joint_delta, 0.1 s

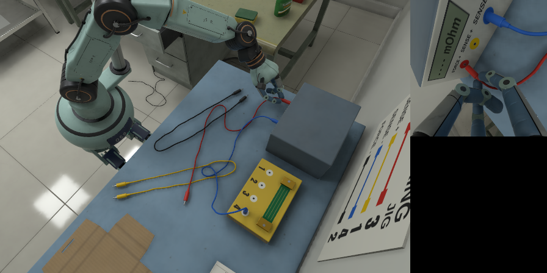R joints -41 24 87 -61 37 -98, 585 350 44, 67 3 -74, -74 2 -67, 15, tips 0 28 102, 8 4 147, -9 3 147. Torso joints 55. Base. Camera 723 -209 744, -33 37 -87, 81 58 -6

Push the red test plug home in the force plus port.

R501501498500500499498t500500498i483493490m518495491 B500500500
